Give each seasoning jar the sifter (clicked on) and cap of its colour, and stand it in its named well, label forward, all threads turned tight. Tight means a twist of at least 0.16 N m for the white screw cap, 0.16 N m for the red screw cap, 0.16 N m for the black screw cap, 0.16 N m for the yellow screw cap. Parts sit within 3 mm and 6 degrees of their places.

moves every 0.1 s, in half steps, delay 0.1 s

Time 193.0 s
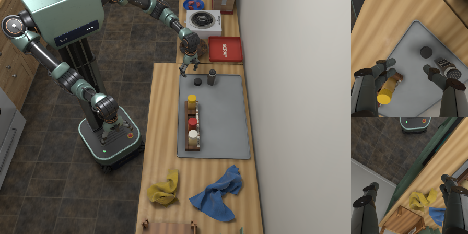C556 R424793422499600500581500559126t500425646i512574647m488574647e370759477 L513822546500600500584500555057t500538645i512463647m488463646e466762613

hold
hold
hold
L504506502500490500500
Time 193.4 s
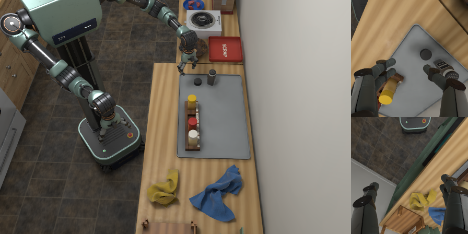C556 R422793423500600500581500559126t500425646i512574647m488574647e370759477 L511821548500600500584500555057t500538645i512463647m488463646e465762613

L505512509500478500500
R492496507 L510522515500458500500
L519532515500436500500
L527542516500414500500
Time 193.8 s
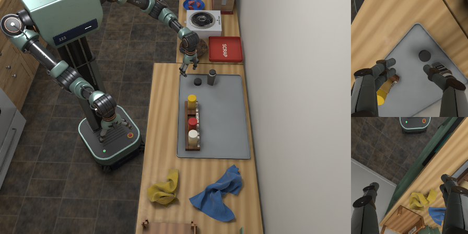C556 R423792423500600500581500559126t500425646i512574647m488574647e370759477 L513824548500600500574500567057t500538645i512463647m488463646e465763612

L530546513500402500500
L529548515502398499500
L527544516502396499500
L524540516500406497500
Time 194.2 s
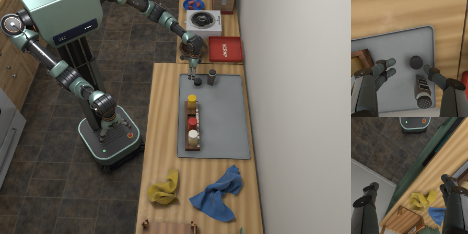C556 R423793423500600500581500559126t500425646i512574647m488574647e370759477 L520834551499600500516500599057t500538645i512463647m488463646e464767608

L523536514499416498500
L520532514500434500500
L518526511500450500500
L511520506502466499500
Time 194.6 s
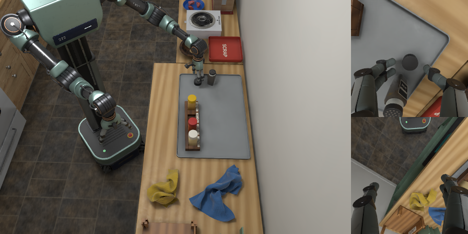C556 R423793423500600500581500559126t500425646i512574647m488574647e370759477 L525842554500600500458500591057t500538645i512463647m488463646e464769603

L507512505500480497500
L501504504499492498500
hold
L497496503500500500500
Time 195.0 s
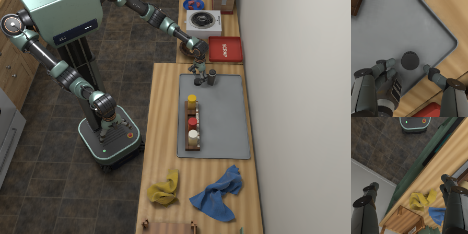C556 R423793423500600500581500559126t500425646i512574647m488574647e370759477 L528846555500600500442500582057t500538645i512463647m488463646e464769601

hold
hold
hold
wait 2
L496504501
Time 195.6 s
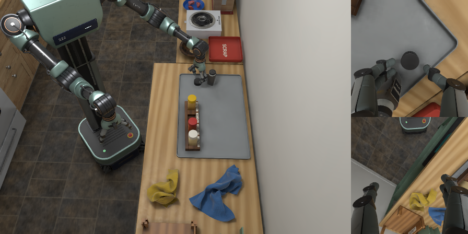C556 R423793423500600500581500559126t500425646i512574647m488574647e370759477 L528846555500600500442500582057t500538645i512463647m488463646e464769601

L496512501
L496522501502500499500
L494528500
L494528500
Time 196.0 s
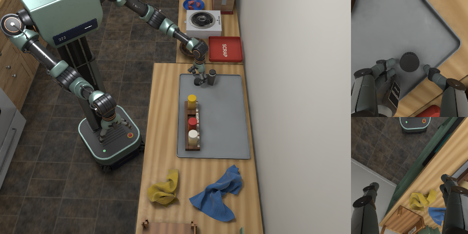C556 R423793423500600500581500559126t500425646i512574647m488574647e370759477 L527850556500600500442500582057t500538645i512463647m488463646e463770600

L497524500
L496518501
L497512503
hold
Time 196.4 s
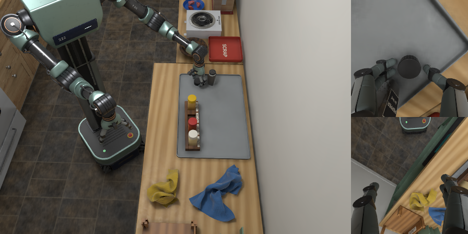C556 R423793423500600500581500559126t500425646i512574647m488574647e370759477 L527855556500600500442500582057t500538645i512463647m488463646e462772597

hold
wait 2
Lt500496500i500504500m500504500
Lt500495500i500505500m500505500
Lt500495500i500505500
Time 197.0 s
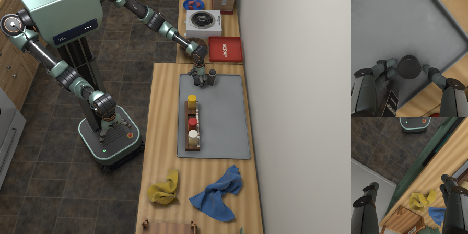C556 R423793423500600500581500559126t500425646i512574647m488574647e370759477 L527855556500600500443500582054t500536645i512465647m488465646e462772596

Lt500495500i500505500m500505500
Lt500495500i500505500m500504500
Lt500495500i500505500m500504500
Lt500499500i500505500m500500501
Lt500495499i500503499m500503500
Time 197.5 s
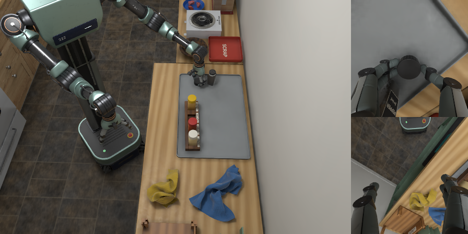C556 R423793423500600500581500559126t500425646i512574647m488574647e370759477 L527855556500600500443500582043t500531646i512471647m488470646e462772596

Lt500487496i500509497m500510498
L497498500t500479493i500515496m500515496
L497496500t500478493i500517496m500516496
L497484500t500478493i500518495m500517495
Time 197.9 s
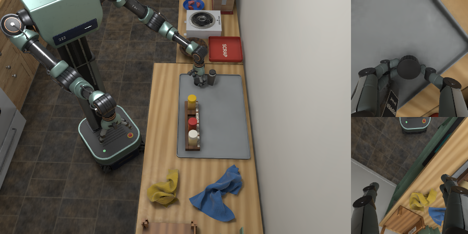C556 R423793423500600500581500559126t500425646i512574647m488574647e370759477 L527855556500600500442500582041t500529645i512472646m488471646e462772596

L497466500
L497436503500498500500m500517496
L500410503500496500500
L508392503500496500500
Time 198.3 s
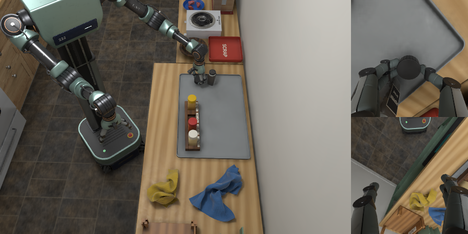C556 R423793423500600500581500559126t500425646i512574647m488574647e370759477 L527849556500600500442500582040t500528645i512472646m488471646e463771600

L521390506500496500500
L539410511500496500500
L557434514498496501500
L577462518498496501500
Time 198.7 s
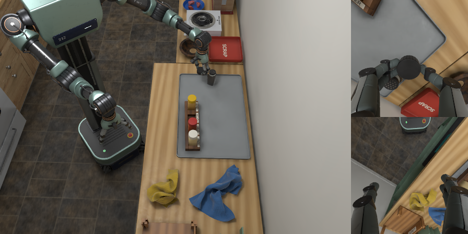C556 R423793423500600500581500559126t500425646i512574647m488574647e370759477 L532828557501600500440500580040t500528645i512472646m488471646e469762606

L587482520500496500500
L580494518500496500500
L564496516
L539498511
